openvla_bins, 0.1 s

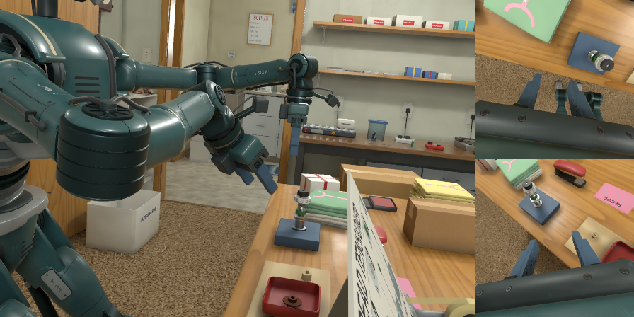R 41 45 848, 47 65 59, 64 21 -74, 56. L 143 -22 1128, -8 98 20, -13 18 -97, 44. Base. Camera 380, 9 -98 -19

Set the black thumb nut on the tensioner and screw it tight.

done
